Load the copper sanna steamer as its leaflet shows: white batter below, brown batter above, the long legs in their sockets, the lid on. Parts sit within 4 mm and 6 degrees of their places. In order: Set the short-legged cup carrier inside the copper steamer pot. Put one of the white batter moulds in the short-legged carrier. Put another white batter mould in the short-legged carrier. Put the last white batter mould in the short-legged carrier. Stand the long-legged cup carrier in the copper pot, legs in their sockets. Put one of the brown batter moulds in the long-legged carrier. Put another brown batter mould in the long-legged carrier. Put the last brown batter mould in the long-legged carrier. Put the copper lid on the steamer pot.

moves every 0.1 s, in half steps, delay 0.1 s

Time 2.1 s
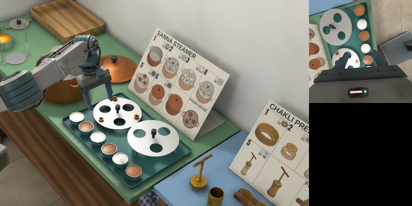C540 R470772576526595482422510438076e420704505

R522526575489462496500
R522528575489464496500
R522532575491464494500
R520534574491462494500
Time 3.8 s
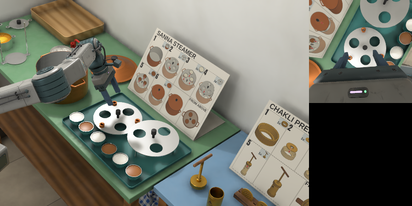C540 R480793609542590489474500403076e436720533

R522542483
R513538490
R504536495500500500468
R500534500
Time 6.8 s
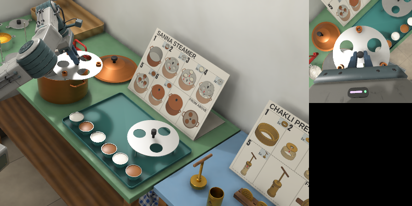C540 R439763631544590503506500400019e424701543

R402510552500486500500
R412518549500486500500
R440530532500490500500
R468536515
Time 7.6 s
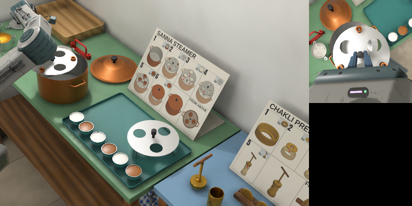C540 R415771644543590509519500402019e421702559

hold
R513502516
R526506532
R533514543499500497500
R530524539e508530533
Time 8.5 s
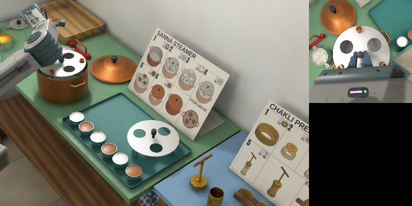C540 R422781653543590508519500402019e424710567

R500556500
R498544499
R498524499
R500510500
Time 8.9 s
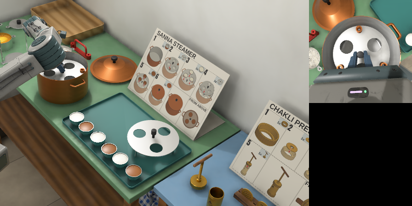C540 R422792654543590508519500402019e426715570

hold
hold
hold
R498518499
R498536499502500501500
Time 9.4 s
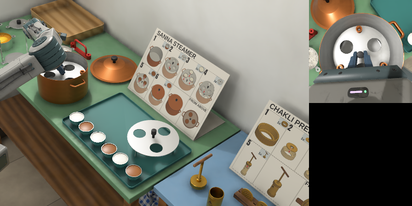C540 R422795654543590508519500402019e426716570

R500546500
R498544499e512530509
R498536499
R500524500
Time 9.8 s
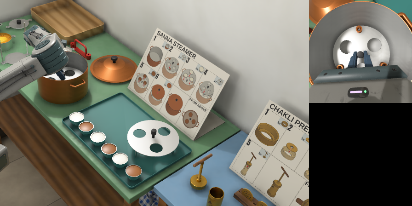C540 R422804654543590509519501402019e428721572

R500512500
R500506500
R500504500
hold
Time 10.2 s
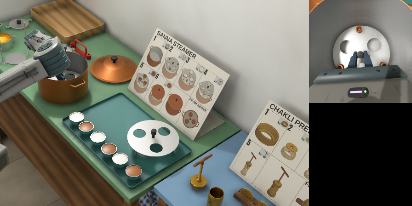C540 R422808654543590509519501402019e429723573

hold
R500500500500500500517
hold
hold
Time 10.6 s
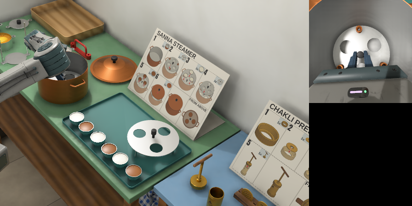C540 R422808654543590509519500402020e429724573

hold
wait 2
R500474500
R501446498
R502418490500502500500
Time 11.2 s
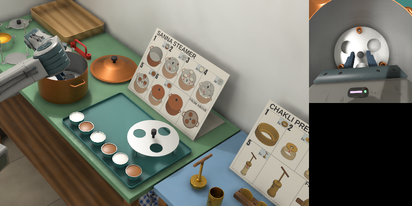C540 R422806654543590509519500402036e429723573

R506406479501506498500
R515404461501510498500
R523410440499512497500
R531420426499512497500e495452421
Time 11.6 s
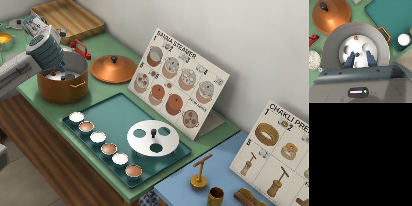C540 R424785647544589507514501401036e426711565

R535430417499512497500
R538444409501512498500
R540456404499512497540
R541476400499512497540
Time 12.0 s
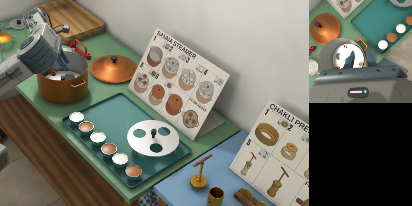C540 R432771629547588503506501400036e424701546

R541500400499512497540e493492407
R538534409499512497534e504510424
R532566422499512497500e510520446
R524590445499512497500e520528478
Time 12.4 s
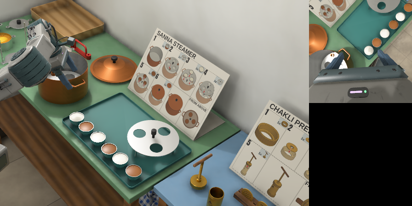C540 R440774609548587499497500400106e422699527

R514602465499512497500e527536502
R507606481499510497500e534546522
R503602493501508498500e536550529
R501582496e530544527
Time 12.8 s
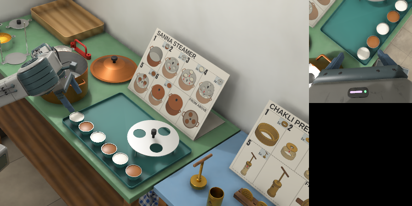C540 R443793602550587495490500401106e428707526

R500560500500502500500e522534520
R500534500e513522511
R500514500
hold
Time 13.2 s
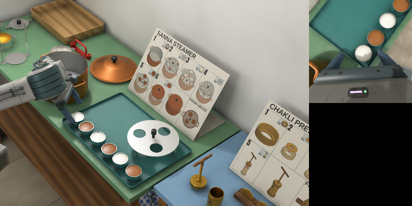C540 R443807602550587494487501401106e433714530

R500500500
hold
R500500500
R501502498
R506508491
R508516484500500500476
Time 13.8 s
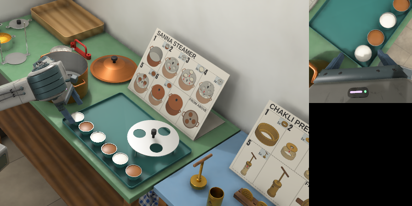C540 R443807602550587494488501401106e433715530

R507524488
R502528494
R500518500
R500506500
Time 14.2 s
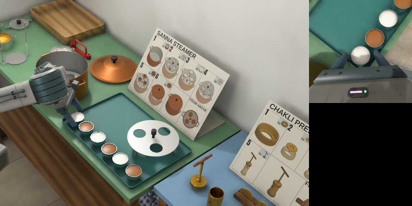C540 R444812599550587494488501401082e434717529

hold
R500500500498500499460
R500500500498500499460
R499500502500500500460
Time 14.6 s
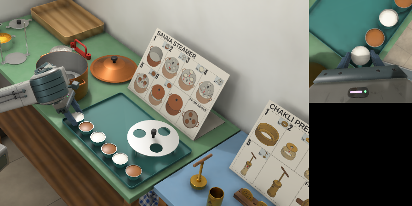C540 R444813599550586494488500401056e435718530

R500500500502500501490
R500500500500500500490
R500500500500500500490
hold
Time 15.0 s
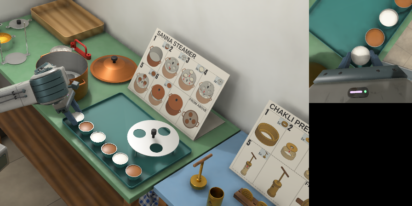C540 R444813599550587494488500401056e435718530

hold
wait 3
R500476500
R499450502500496500500
R497424507500488500500
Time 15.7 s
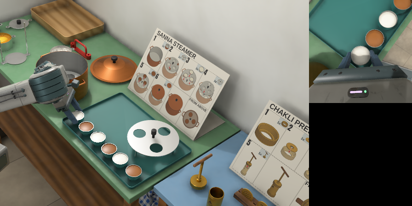C540 R444811600550587494488500401056e434716529

R496408516500478500500e466450465
R493400529500472500500e466454472
R488400547500470500500e470460488
R484412569500470500500
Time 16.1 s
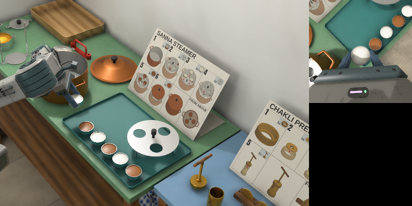C540 R443793603550587501502500400056e427706523

R480426584500470500500
R477446598500470500500
R474464606502470501500
R472486611502470501500e515520577
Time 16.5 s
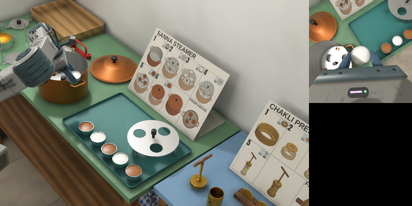C540 R439776623548587513527500404056e425701530

R472500611503470499500e517528582
R472518611501470498500e514534585
R473532608501470498500
R475548602502470501500
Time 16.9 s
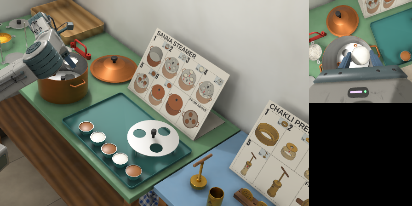C540 R432777647544587523547500412056e427706548

R477562592502470501500
R480578574503470499500
R485586554503472499500
R493576529500480500500e517554524
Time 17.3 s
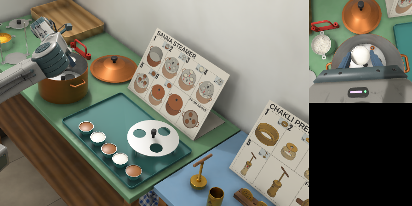C540 R428791665538586533565500424056e430717563

R498560510500488500500
R500538500
R500518500
hold
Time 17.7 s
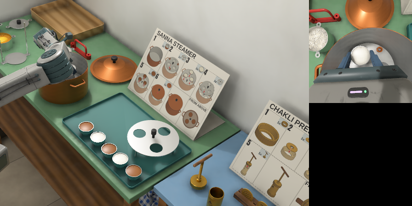C540 R427802668535586536571500430056e432726567

hold
hold
R499512497
R499524497
R498526499
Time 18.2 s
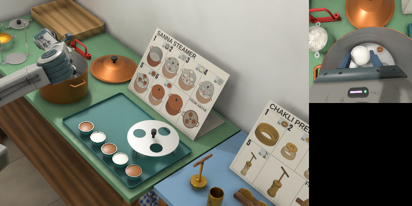C540 R427803668535586536571500430056e433727567

R500522500
R500520500
R500516500e498498506
R500512500e493486508
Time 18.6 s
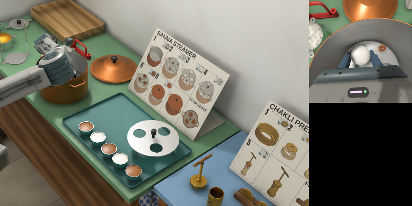C540 R427809668535586536571500430056e433729568

R500506500e491484507
R500504500e495490502
hold
hold
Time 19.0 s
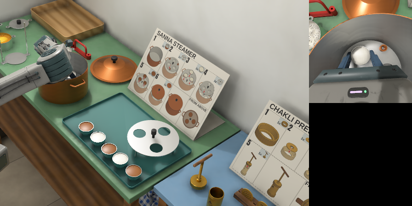C540 R427810668535586536571500430056e432727569

R500500500500500500513
hold
hold
hold
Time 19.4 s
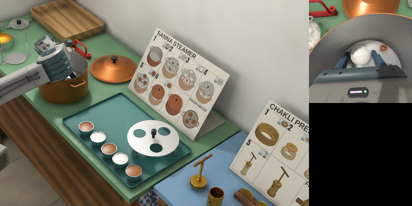C540 R427811668535586536571500430069e432727569

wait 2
R500478500
R501452498501502503500
R500424494500508506500
R503410486498516510500
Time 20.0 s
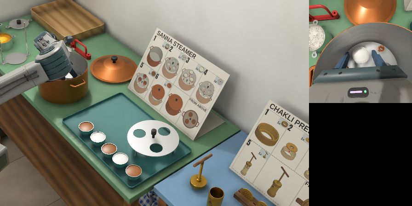C540 R427804667535587536570502429069e431724568

R509406471497522514500
R518410453496524516500
R527424436494524515500
R535442421494524515500
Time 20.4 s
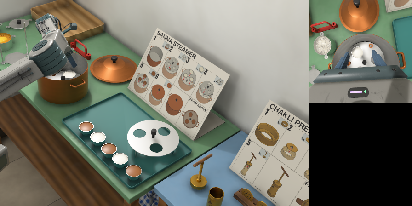C540 R430784660531591528557506418069e429713561

R539462410495524517500e507484421
R542478405495524517500e509492417
R543494401496526516500e508498419
R542502403494526515500
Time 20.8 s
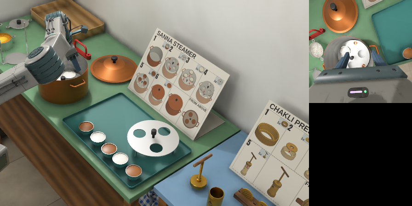C540 R438777641524595520541509409069e429709544

R543510401494524515500
R542516403496524516537
R542522403496524516500
R542526405495524517500
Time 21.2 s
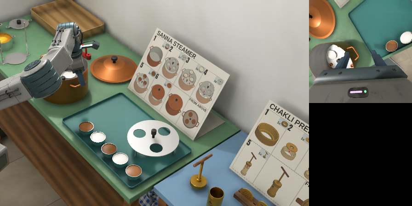C540 R447779619517598514522510403069e430709527

R541532406493524517500
R540536408494524515500
R539540410494524515500
R538542409496524516500
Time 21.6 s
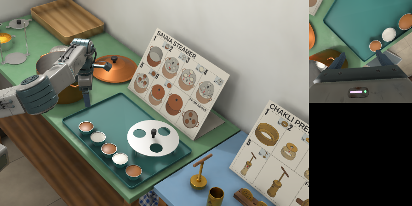C540 R455785602508599508506508401096e429713513

R537546411496524516500
R535552415494524515500e501538453
R532556424495524513500
R528558434495522513500
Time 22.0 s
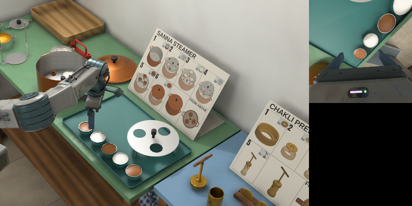C540 R464797581496600504485504401106e429720502

R517552455496516509500
R509544476498512506500
R504526491499506504500
R501512498
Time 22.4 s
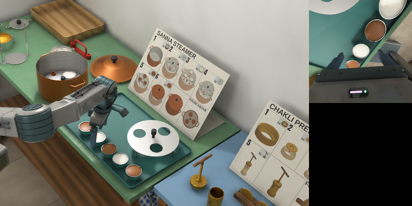C540 R467807572490599503474501404106e430726497

R499504502
hold
R500500500
hold
R500502500
R496510500
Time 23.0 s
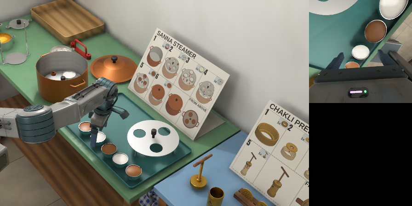C540 R467808573490599503474500404106e430727497

R493518502501500498476
R493524502
R498524499e502498505
R500516500e502494507
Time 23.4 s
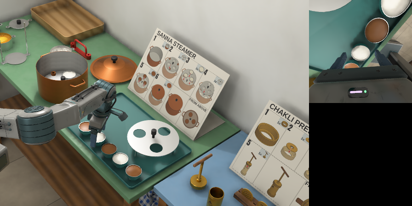C540 R466812573490599503474501403082e431729497

hold
hold
R500498500500500500460
R500498500500500500460
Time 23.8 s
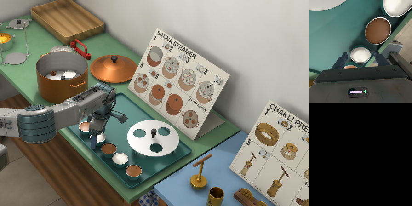C540 R466814573490599503474501404082e431728498

R500500500500500500460
R500500500500500500490
R500500500500500500490
R500500500500500500490
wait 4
R500478500
R497454503
